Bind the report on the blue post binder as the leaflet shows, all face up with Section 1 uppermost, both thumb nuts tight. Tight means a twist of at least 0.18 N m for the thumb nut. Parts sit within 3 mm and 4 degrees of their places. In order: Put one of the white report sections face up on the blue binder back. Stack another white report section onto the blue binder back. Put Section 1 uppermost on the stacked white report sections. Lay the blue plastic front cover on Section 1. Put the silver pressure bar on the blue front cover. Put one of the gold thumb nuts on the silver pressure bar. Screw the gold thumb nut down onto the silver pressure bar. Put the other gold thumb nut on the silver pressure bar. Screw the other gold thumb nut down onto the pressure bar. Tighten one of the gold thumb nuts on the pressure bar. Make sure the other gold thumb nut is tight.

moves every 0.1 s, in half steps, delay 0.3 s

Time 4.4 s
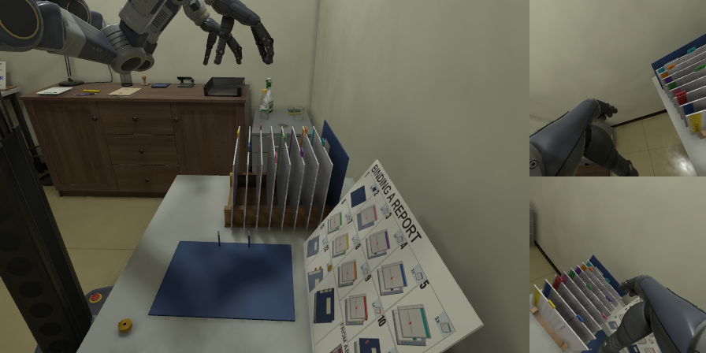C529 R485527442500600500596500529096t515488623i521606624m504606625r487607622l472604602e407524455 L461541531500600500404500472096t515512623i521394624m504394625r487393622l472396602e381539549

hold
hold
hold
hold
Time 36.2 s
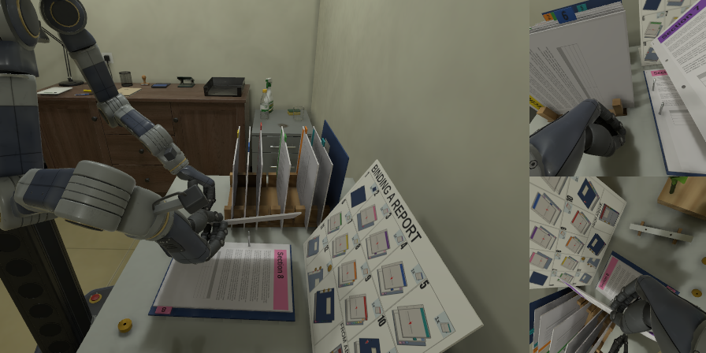C529 R478588361535520591522593471000t515541624i521554624m504556625r488555621l473554609e392577364 L454630432504592461406490466000t515458624i522449626m504451625r488449622l472447609e373577501

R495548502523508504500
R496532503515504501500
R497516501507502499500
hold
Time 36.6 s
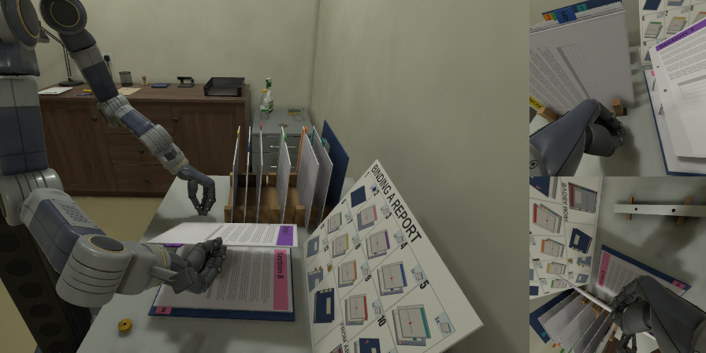C529 R477602360543500590517598492000t515541624i521554624m504556625r488555621l473554609e391578369 L454630432504592461406490466000t515458624i522449626m504451625r488449622l472447609e373577501

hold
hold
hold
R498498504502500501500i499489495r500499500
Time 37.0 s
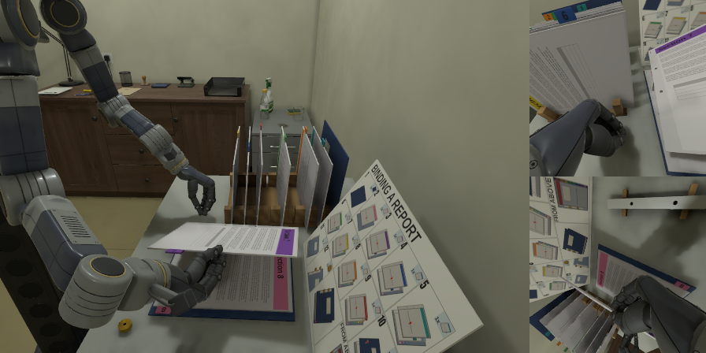C529 R477605360544496590517598496000t515540624i521554624m504556625r488555621l473554609e391579369 L454630432504592461406490466000t515458624i522449626m504451625r488449622l472447609e373577501

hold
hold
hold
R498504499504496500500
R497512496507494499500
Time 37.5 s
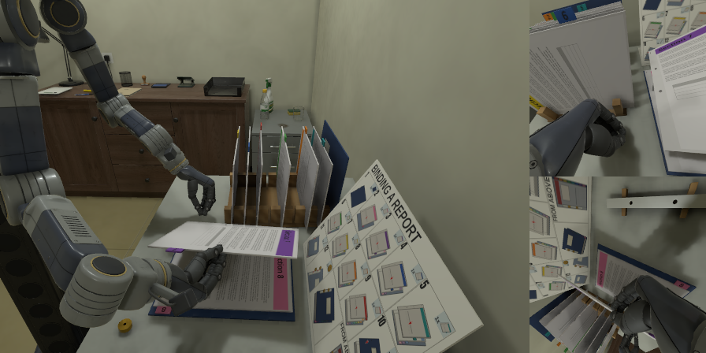C529 R477605361544496590516599497000t515541624i521555624m504556625r488555622l473554609e391579369 L454630432504592461406490466000t515458624i522449626m504451625r488449622l472447609e373577501

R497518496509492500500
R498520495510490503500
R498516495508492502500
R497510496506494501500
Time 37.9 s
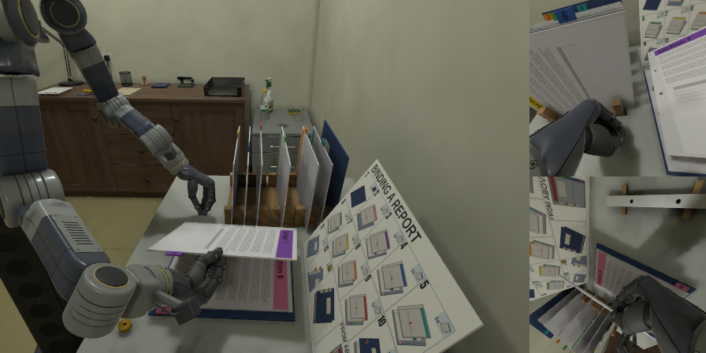C529 R477607360541493591516599501000t515541624i520555624m504556625r488555622l473554609e392578367 L454630432504592461406490466000t515458624i522449626m504451625r488449622l472447609e373577501

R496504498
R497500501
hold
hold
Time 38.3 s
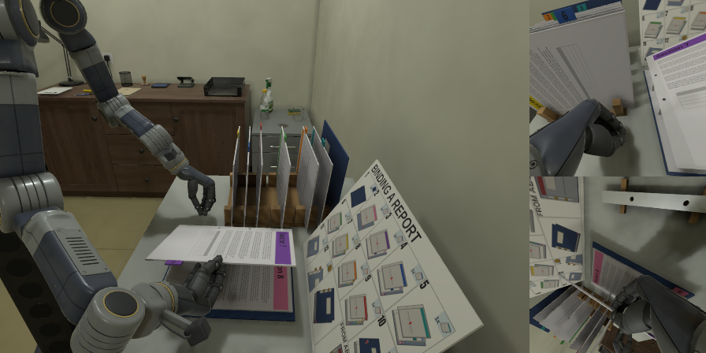C529 R476611359536488593514599507000t515541624i520555624m504556625r488555622l473554609e395576361 L454630432504592461407490466000t515458624i522449626m504451625r488449622l472447609e373577501

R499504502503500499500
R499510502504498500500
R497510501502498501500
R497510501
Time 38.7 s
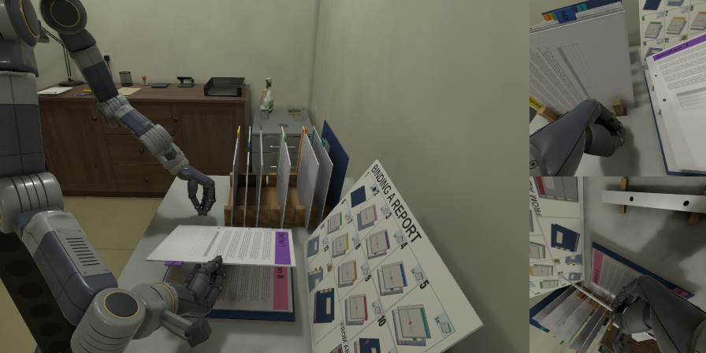C529 R476611359536488593514599507000t515541624i520555624m504556625r488555622l473554609e395576361 L454630432504592461406490466000t515458624i522449626m504451625r488449622l472447609e373577501

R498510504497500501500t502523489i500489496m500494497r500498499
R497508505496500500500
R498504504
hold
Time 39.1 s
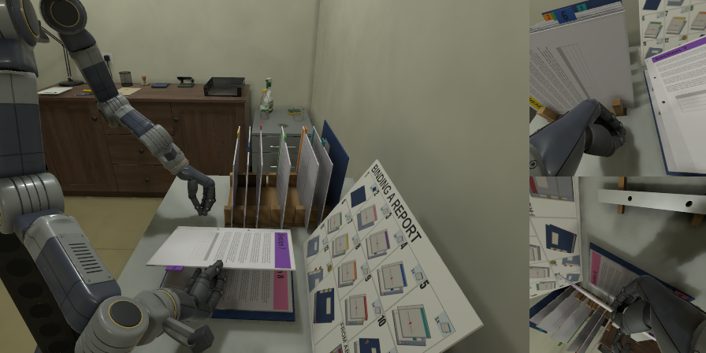C529 R477614359535488593514599507000t515541624i521555624m504556625r488555622l473554609e396576359 L454630432504592461406490466000t515458624i522449626m504451625r488449622l472447609e373577501

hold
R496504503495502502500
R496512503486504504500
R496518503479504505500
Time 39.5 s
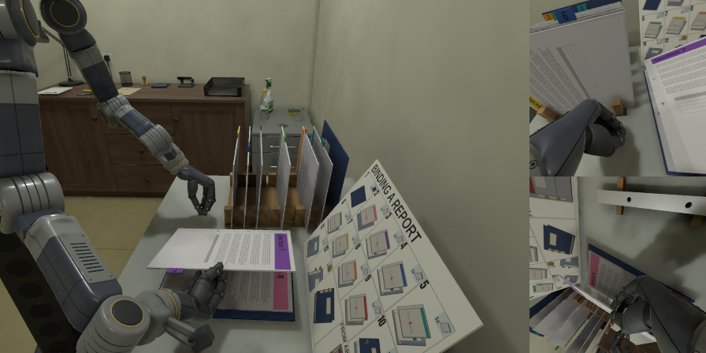C529 R477615359535490593514599505000t515541624i522555625m504556625r488555621l473554609e396576360 L454630432504592461406490466000t515458624i522449626m504451625r488449622l472447609e373577501

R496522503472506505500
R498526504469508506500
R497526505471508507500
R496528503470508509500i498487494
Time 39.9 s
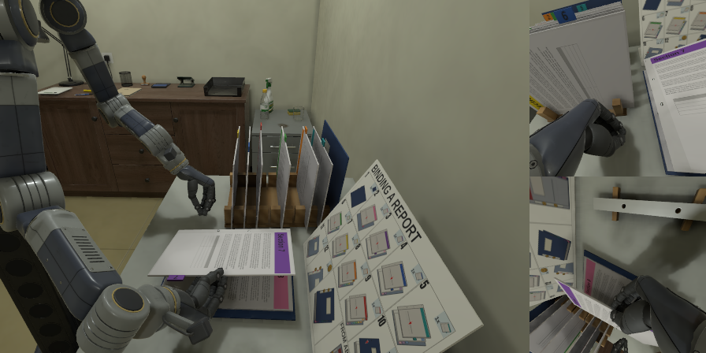C529 R476619359538502592511599493000t515542623i522555625m504556625r487555622l473554609e394577363 L454630432504592461406490466000t515458624i522449626m504451625r488449622l472447609e373577501

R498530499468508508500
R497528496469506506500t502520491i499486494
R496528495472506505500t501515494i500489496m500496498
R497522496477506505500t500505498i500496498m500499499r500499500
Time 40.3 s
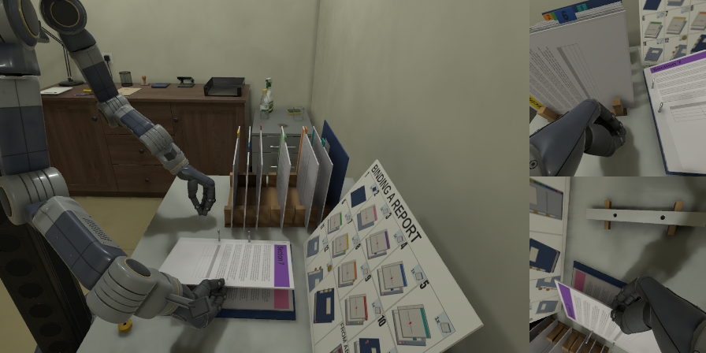C529 R476627359543526587504595469000t515543623i521556625m504556625r487555621l473554609e391579370 L454630432504592461407490466000t515458624i522449626m504451625r488449622l472447609e373577501

R498514499485504503500t500499500i499500500m500501500r500501500l500501500
R498506499492502502500t500497500i500501500m500502500r500503500l500502500
Rt500497500i500502500m500504500r500504500l500502500
Rt500497500i500502499r500504500l500502500
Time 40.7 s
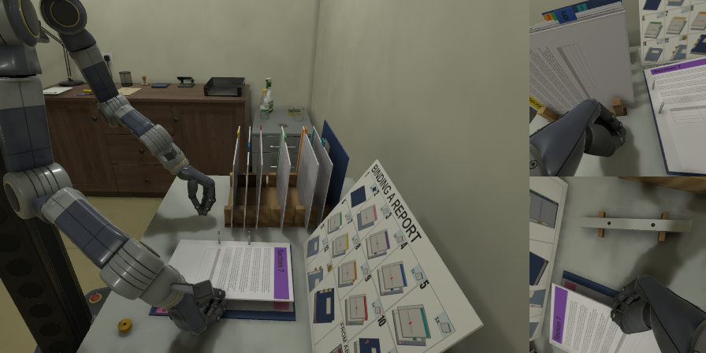C529 R476633358545544578499588452000t515543623i521558625m504556625r487555621l472555609e389580376 L454630432504592461407490466000t515458624i522449626m504451625r488449622l472447609e373577501

Ri500502499m500503500r500503500l500502500
R497498496m500503501
R495496479m500504501
R495492459i500499501
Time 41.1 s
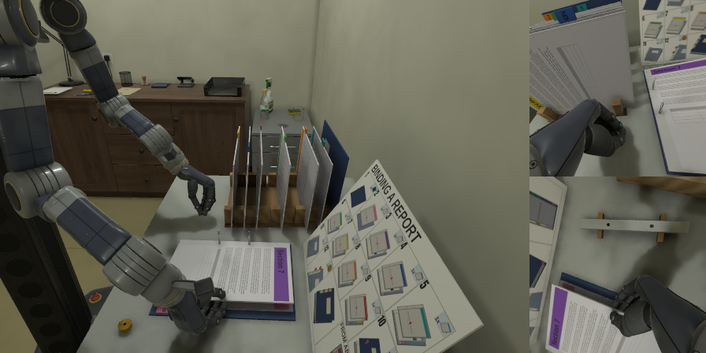C529 R476634358545546577498587450005t515539623i521560625m504558624r487559621l472558609e389580377 L454630432504592461406490466000t515458624i522449626m504451625r488449622l472447609e373577501

R496486448i500499500
R496476452497496496500t500497501i500499500m500499500r500501500l500504500
R499452477493490492500t500496501
R502428501490484490500t500495501i500501500
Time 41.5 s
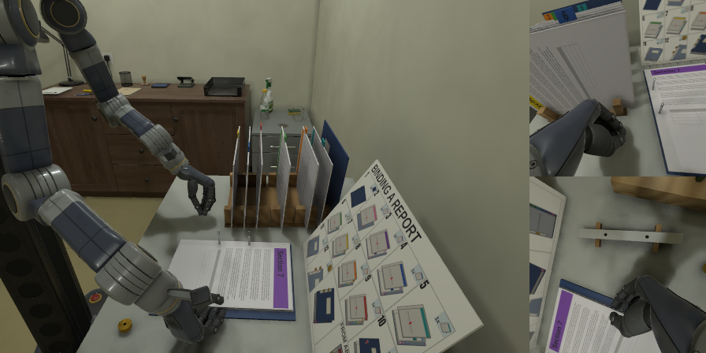C529 R476633351545546577498587450008t515538623i521561625m504562625r487561621l472559609e390579374 L454630432504592461406490466000t515458624i522449626m504451625r488449622l472447609e373577501

R500410516486478488500l500502500
R502400522485474485500
R502396522486474483500
R502394522486474483500
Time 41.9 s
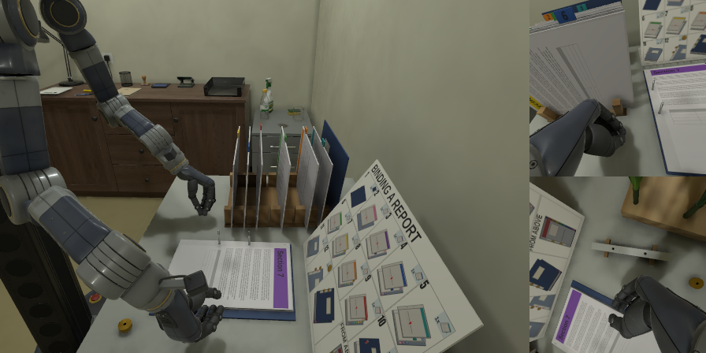C529 R476618348539549578510582444012t515534624i521561625m504561625r487562621l472563609e390579371 L454630432504592461406490466000t515458624i522449626m504451625r488449622l472447609e373577501

R504394523486472483500
R503396524484472484500
R502400530484474484500
R503408540486472483500e515490465
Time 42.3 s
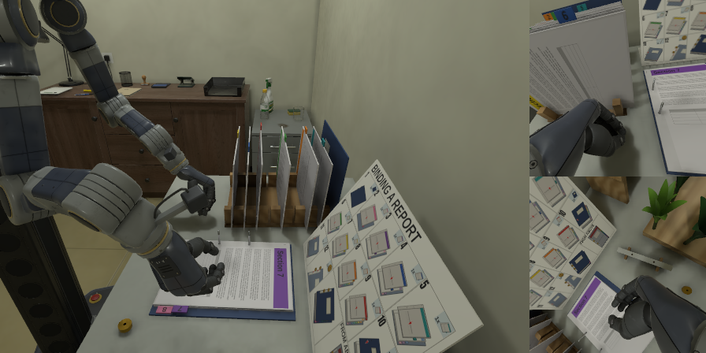C529 R477598352531553579529574439013t515533624i521561625m504561625r487562621l473564609e391579370 L454630432504592461406490466000t515458624i522449626m504451625r488449622l472447609e373577501

R504422550486472483500e512490466
R506434560485472482500e511490472
R506446572485472482500e511492483
R507460583485474482500e515496494
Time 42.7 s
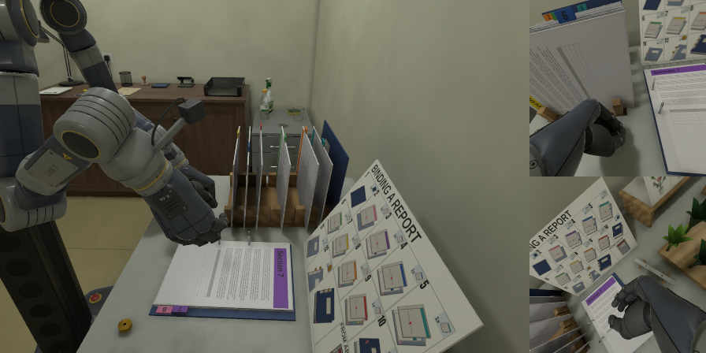C529 R477577359521560577550561439013t515533624i521561625m504561625r487562621l473564609e394577363 L454630432504592461406490466000t515458624i522449626m504451625r488449622l472447609e373577501

R507474595486474483500
R508486602485474485500
R509492605485474485500
R511496606486474483500
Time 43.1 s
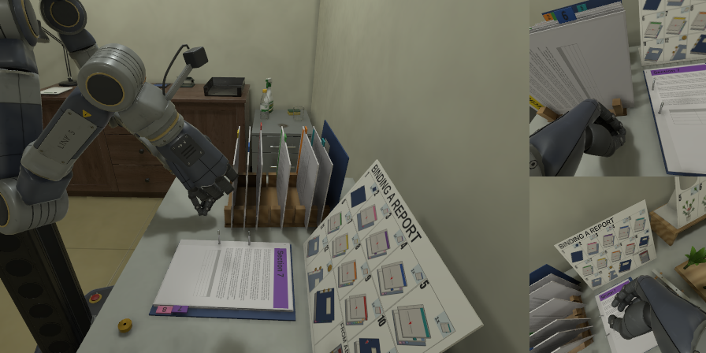C529 R479566379513568572572544446013t515533624i521561625m504561625r487562621l473564609e398575359 L454630432504592461406490466000t515458624i522449626m504451625r488449622l472447609e373578501

R508496607486476483500e523496504
R508496607485476485500e532494504
R509498605485476485500e542492507
R508498607486476483500e551488503
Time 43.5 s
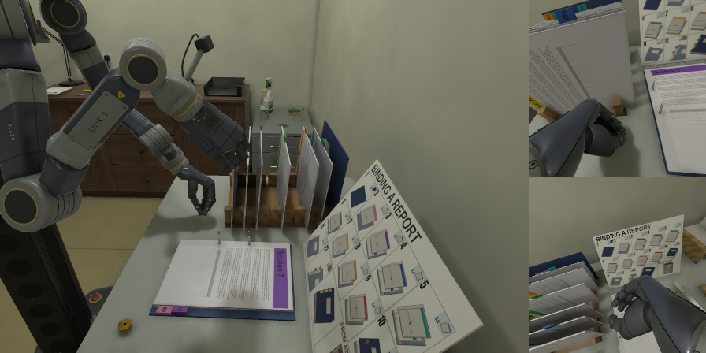C529 R482566400508574567584531456013t515533624i521561625m504561625r487562621l473564609e401576361 L454630432504592461406490466000t515458624i522449626m504451625r488449622l472447609e373578501

R508498607486476483500
R508498607485474485500
R508498607485474485500
R506500601486476483500e568470521
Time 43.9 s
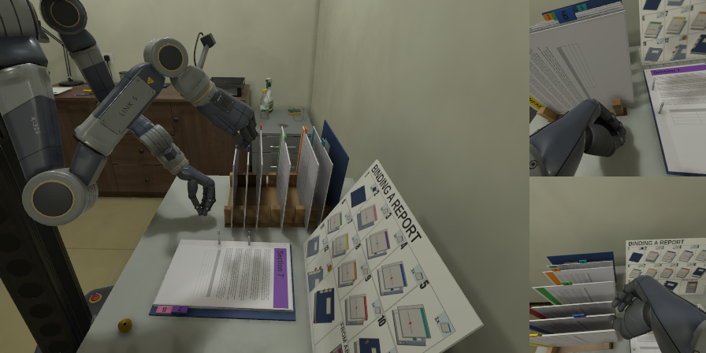C529 R484566426505582557595514472013t515533624i521561625m504561625r487562621l473564609e415572362 L454630432504592461406490466000t515458624i522449626m504451625r488449622l472447609e373578501

R505512587488480484500e550476521
R505524571489482487500
R504536555491484491500
R502544542493486492500
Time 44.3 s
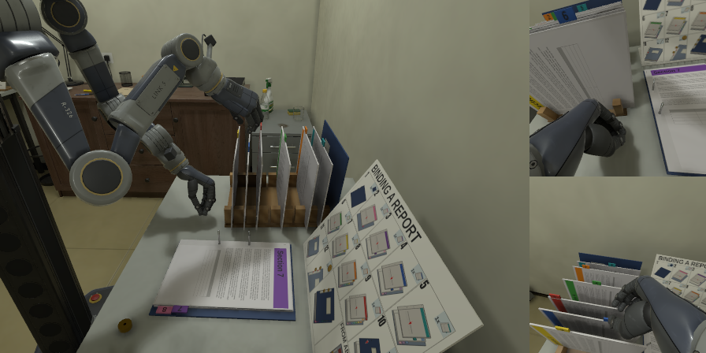C529 R486566446504587549599502488013t515533624i521561625m504561625r487562621l473564609e427567365 L454630432504592461407490466000t515458624i522449626m504451625r488449622l472447609e373578501

R500542530495490493500
R500532521496494495500
R499516511497496496500
R498504504
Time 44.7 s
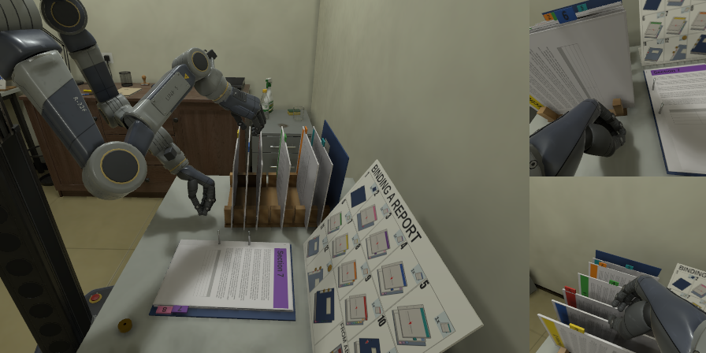C529 R487575457505590544600495500013t515533624i521561625m504561625r487562621l473564609e431566369 L454630432504592461406490466000t515458624i522449626m504451625r488449622l472447609e373578501

hold
hold
hold
hold
R498500499
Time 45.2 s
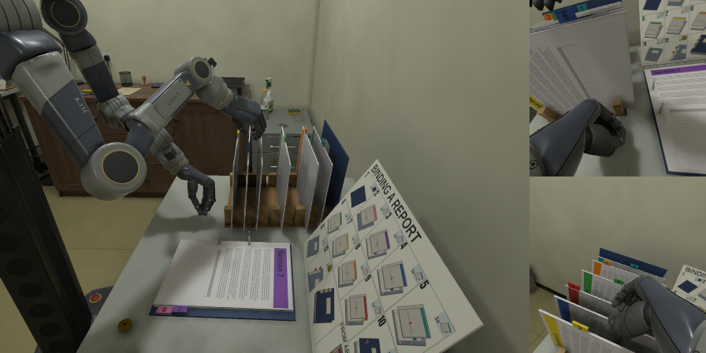C529 R488579459506590542600493502013t515533624i521561625m504561625r487562621l473564609e430567370 L454630432504592461406490466000t515458624i522449626m504451625r488449622l472447609e373578501

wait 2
R496498498
hold
R497502501
R497514501
R496528500
R496534500e485508494
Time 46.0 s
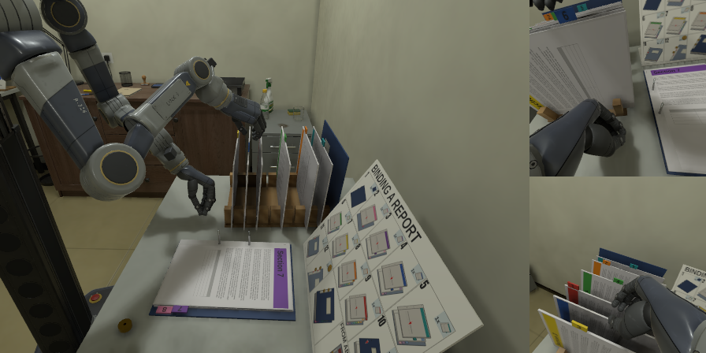C529 R487579459506590542600493502013t515533624i521561625m504561625r487562621l473564609e430567370 L454630432504592461406490466000t515458624i522449626m504451625r488449622l472447609e373578501

R496532500t500503500i500498500m500496500r500496500l500496500
R496524500i500497500
R495516502i500497500
R493514501t500505499
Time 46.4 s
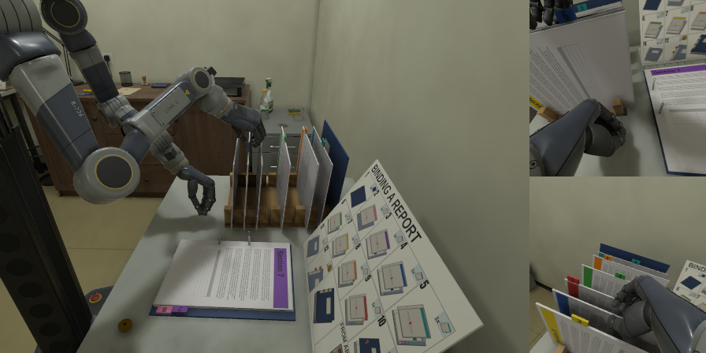C529 R487585459505590542600493502013t515533624i521561625m504561625r487562621l473564609e427569369 L454630432504592461406490466000t515458624i522449626m504451625r488449622l472447609e373578501

R494512499t500501500
R494508499t500506498i500497499m500498499
R496502500t500498501i500499501m500500501
Rt500505498i500498499m500499499
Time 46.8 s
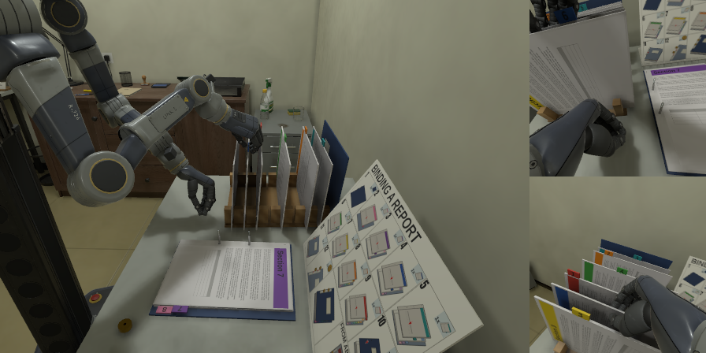C529 R486589459506590542600493502005t515538624i521558625m504557625r487558621l473560609e424570369 L454630432504592461406490466000t515458624i522449626m504451625r488449622l472447609e373578501

Rt501512496i500494498m500497499r500495500l500494500
Rt502522491i500489495m500493497r500494500
Rt503521491i499488495l500495500
Ri499488495m501493497r501496498
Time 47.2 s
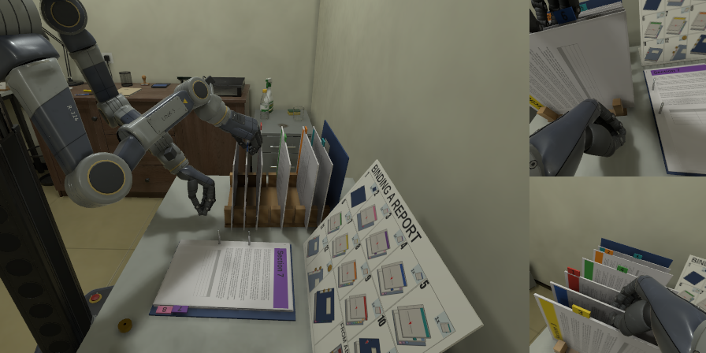C529 R486590459506590542600493502001t515540623i521556625m504556625r487558621l473560609e423571369 L454630432504592461406490466000t515458624i522449626m504451625r488449622l472447609e373578501

Ri499488495r501495498
Rt502521490
Rr500496498
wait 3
R498494499
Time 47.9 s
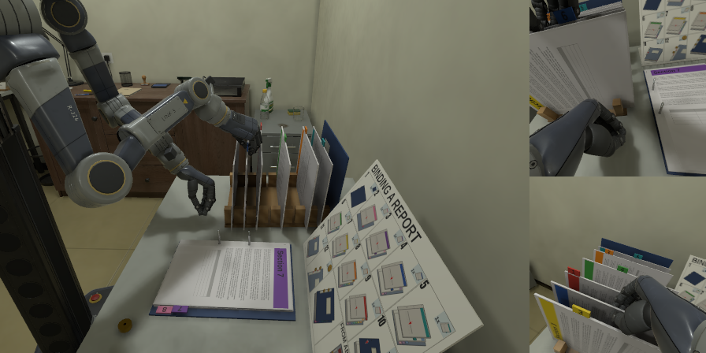C529 R486590459506590542600493503000t515542623i520555624m505555625r487554622l472555609e423571369 L454630432504592461406490466000t515458624i522449626m504451625r488449622l472447609e373578501

R500476500499498502500
R503454499501494503500
R504434500500488504500
R505420498499484506500e564456492
R506414489498480508500e562450486
R505420473499480506500e545456479
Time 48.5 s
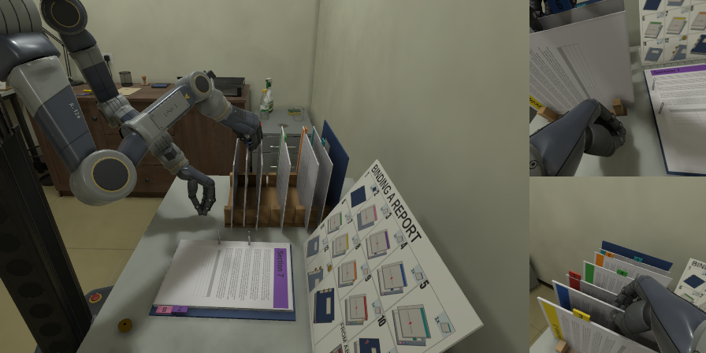C529 R486583459502590543600494506000t515542623i520555624m505555625r487554621l472554609e429567369 L454630432504592461406490466000t515458624i522449626m504451625r488449622l472447609e373578501

R505442441500488504500e509478462
R503466411501494503500e478498449
R501480398e460508444
R500486395e454510447
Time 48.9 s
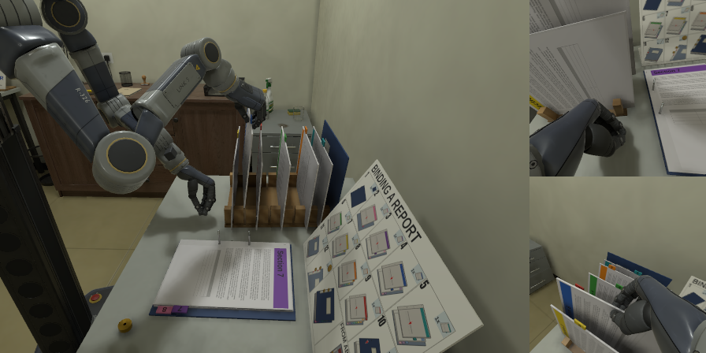C529 R488568456493591541598499519000t516542623i520556624m505554624r487553621l472554609e438560366 L454630432504592461406490466000t515458624i522449626m504451625r488449622l472447609e373578501

R500490395e452510454
R502490396t502520491i500487495r501498500l500499500e454506459
R502488396e457502463
R501488398e459498466
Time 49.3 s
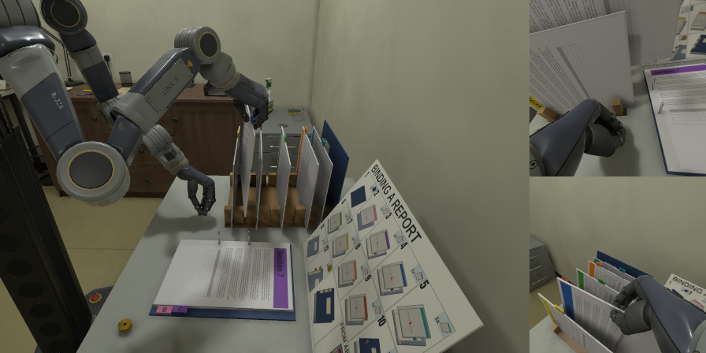C529 R488562435491590542598500521000t516542623i520556624m505554624r487552621l472554609e430561354 L454630432504592461406490466000t515458624i522449626m504451625r488449622l472447609e373577501

R501488398e463496468
R500488395e469494469
R500488395e472492471
R500488400499504502500e476490473
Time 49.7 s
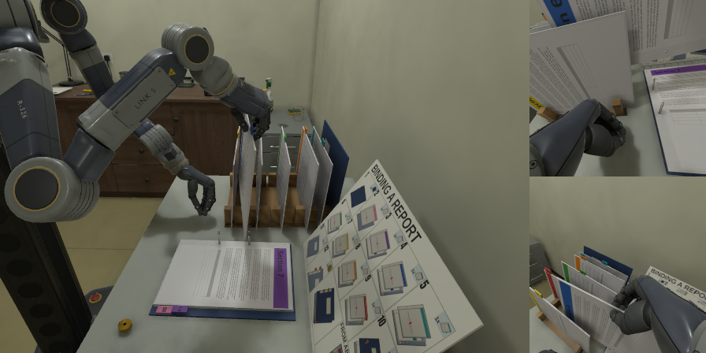C529 R489560411491590542598500521000t516542623i521556625m505554624r488553622l473553609e419562346 L454630432504592461407490466000t515458624i522449626m504451625r488449622l472447609e373577501

R497490418501514507500e482490479
R492492439504524514500
R489496462507528517500
R487498477507532517500
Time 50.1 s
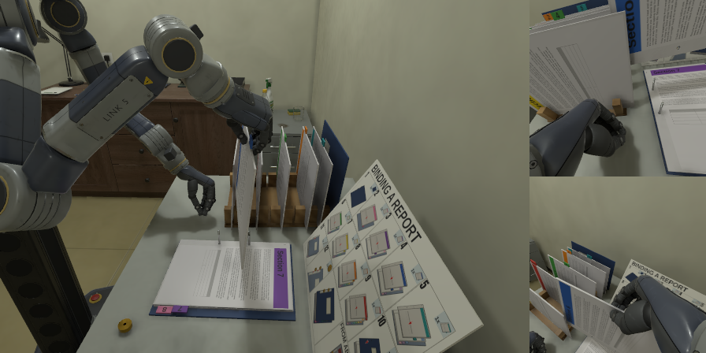C529 R490558388491590542598500520000t516542623i521556625m505554624r488552622l473553609e412561339 L454630432504592461406490466000t515458624i522449626m504451625r488449622l472447609e373578501

R485498485506532515500
R486498483506532515500t501520491r500497498
R486498483507532517500
R486498483507532517500
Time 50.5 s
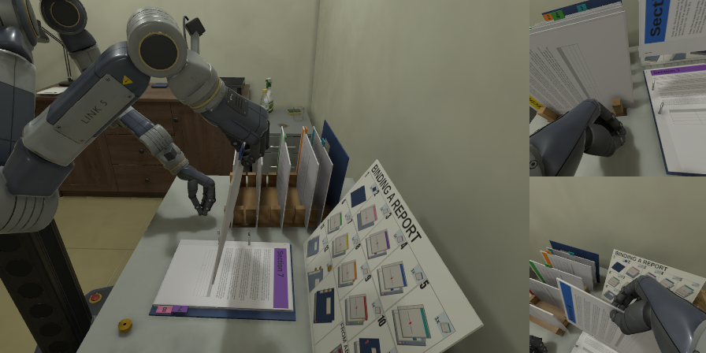C529 R488557378491587549599513496000t516542623i521556625m505554624r488552622l473553609e408561338 L454630432504592461406490466000t515458624i522449626m504451625r488449622l472447609e373578501

R486500483508530515500e496496495
R486502483509530516500r501499500
R486504483511530517500
R486508483512530516500
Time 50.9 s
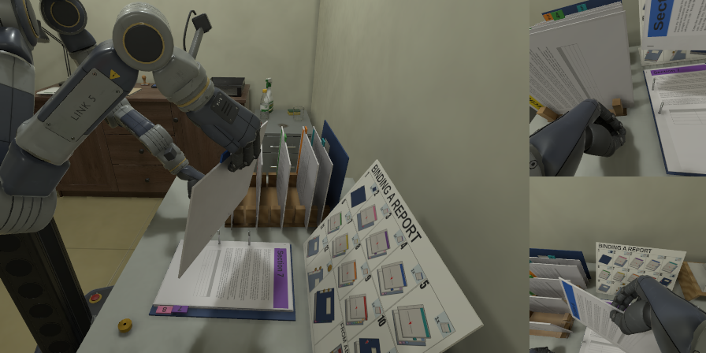C529 R486557374493583555594524476000t516542623i521556625m505554624r487552621l473553609e408561338 L454630432504592461406490466000t515458624i522449626m504451625r488449622l472447609e373578501

R488512484512530516500
R487512486515528515500
R487514486516528516500
R487518486519528515500
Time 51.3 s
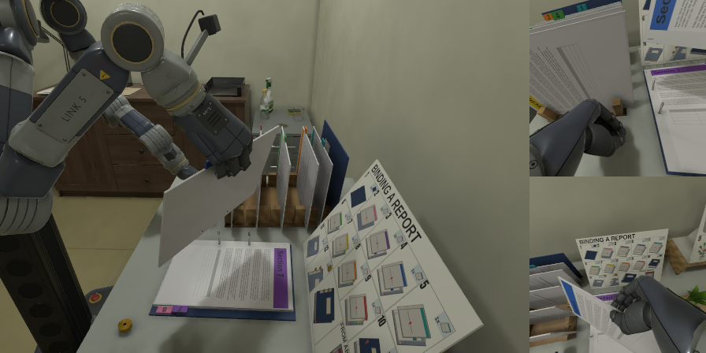C529 R483559371497578563582538458000t516542623i521555625m505554624r488553621l473553609e406562339 L454630432504592461406490466000t515458624i522449626m504451625r488449622l472447609e373577501

R487520486520526513500
R487522486520526513500
R487524486520526513500e479516518
R487526486523526512500e477516522
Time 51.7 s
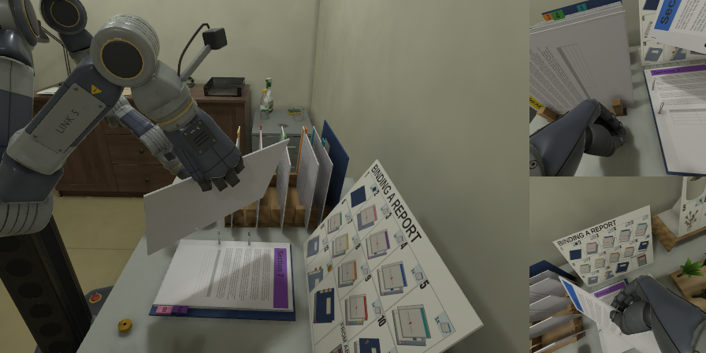C529 R481562367503569572566553447000t516541623i521555625m505554624r488553621l473553609e403566342 L454630432504592461406490466000t515458624i522449626m504451625r488449622l472447609e373577501

R488530489524524511500e478520527
R489534492524522511500
R489536492526522512500
R490538490528522511500
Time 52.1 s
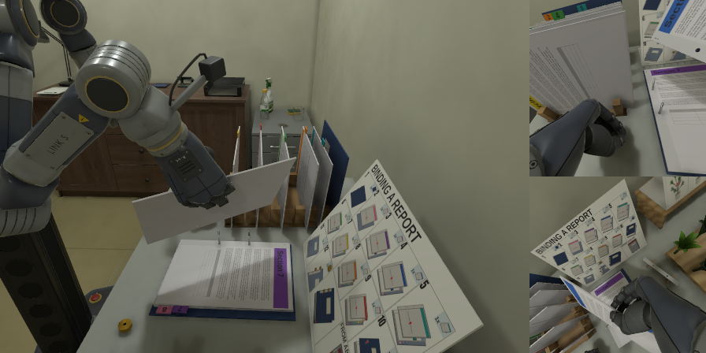C529 R479568364513557581549568445000t516541623i521555625m505554624r488553621l473553609e399570347 L454630432504592461407490466000t515458624i522449626m504451625r488449622l472447609e373577501

R490544492529520509500
R490548492529518509500t502522490i499490496r500498499
R491552495529516509500
R493556496532516508500
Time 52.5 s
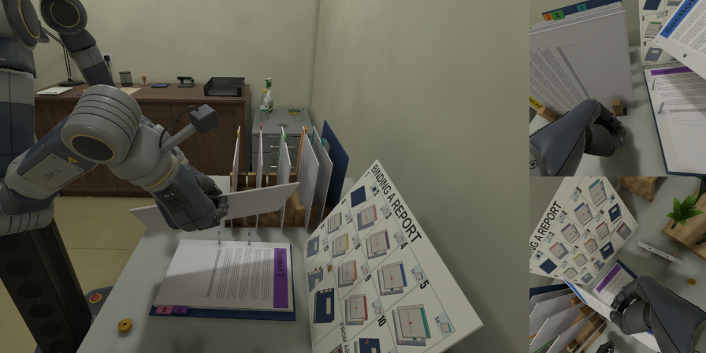C529 R478576362524541588534582453000t516540623i521555624m505554624r488553621l473553609e394574355 L454630432504592461406490466000t515458624i522449626m504451625r488449622l472447609e373578501

R493560496532514508500
R494564499533512507500
R496564500531510506500
R495560502529508505500
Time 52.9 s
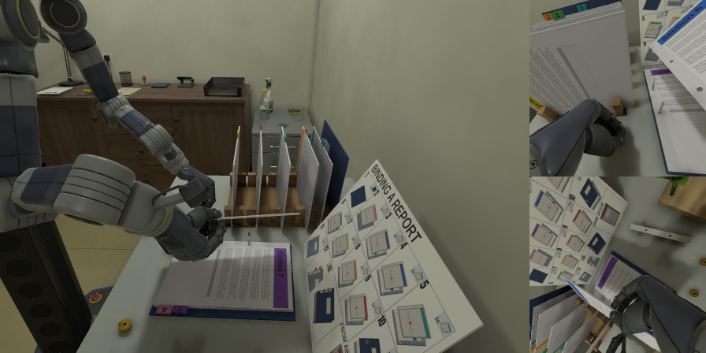C529 R477587361534521592523593470000t516540623i521555624m505554624r488552621l473553609e391577363 L454630432504592461406490466000t515458624i522449626m504451625r488449622l472447609e373578501

R497548501523506504500
R496532503517504502500
R497514501509502500500
R497502501
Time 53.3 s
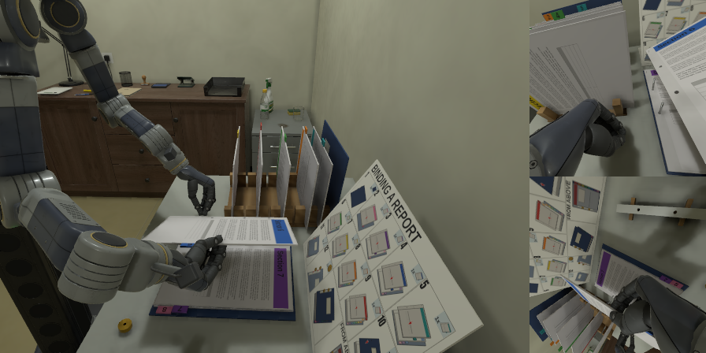C529 R477601360540501592517598492000t516540623i521555624m505554624r488553621l473553609e391578367 L454630432504592461406490466000t515458624i522449626m504451625r488449622l472447609e373578501

hold
hold
hold
hold
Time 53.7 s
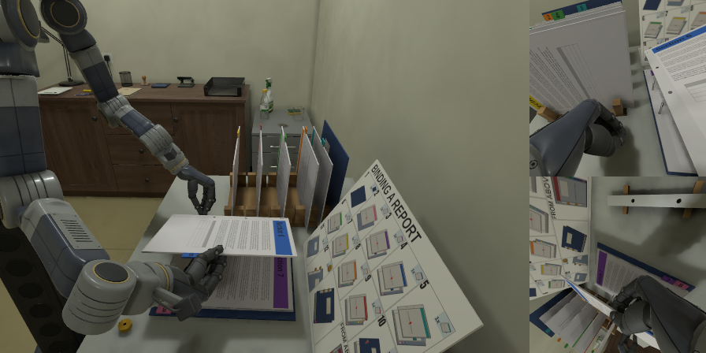C529 R477605360542494591516599500000t516540623i521555624m505554624r488553621l473553609e391578366 L454630432504592461406490466000t515458624i522449626m504451625r488449622l472447609e373578501

R498498504
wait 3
R496510503501502498500
R496522503499504497500
R496526503497504496500
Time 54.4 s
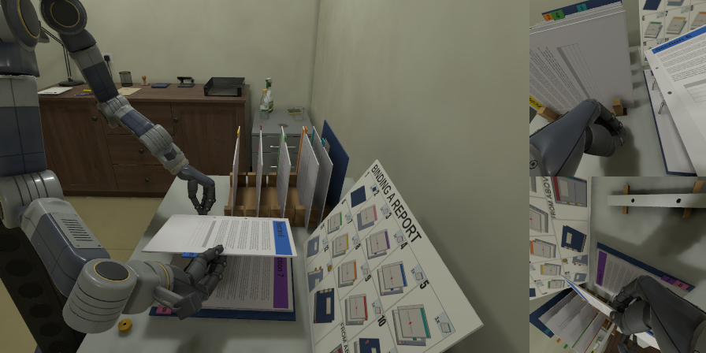C529 R477605361542494591516599499000t516540623i521555624m505554624r488553621l473553609e391578366 L454630432504592461406490466000t515458624i522449626m504451625r488449622l472447609e373578501

R498524504497504496500
R498514504499502497500
R497502501
hold
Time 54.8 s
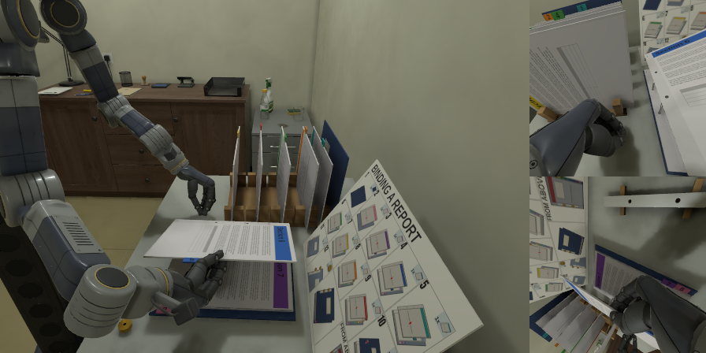C529 R477610361544494590518598498000t516540623i521555624m505554624r488553621l473553609e391579368 L454630432504592461406490466000t515458624i522449626m504451625r488449622l472447609e373578501

hold
hold
R499506502498502499500
R499514502
